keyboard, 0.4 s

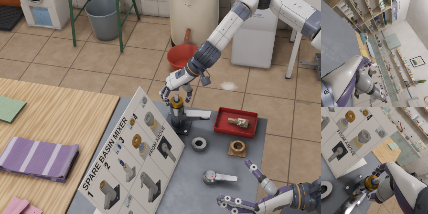R -17 1087 1042, -3 100 1, -100 -3 -7, 57, tips 15 11 124, 24 83 125, 7 83 125, -10 40 66, -21 39 59. L 122 881 559, -77 -15 62, 63 -18 75, 96, tips 15 12 123, 21 -106 124, 4 -106 125, -13 -107 122, -28 -104 102. Camera 1218, -5 73 68, 100 7 0

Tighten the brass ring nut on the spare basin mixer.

R> a1 s1 i1 q30
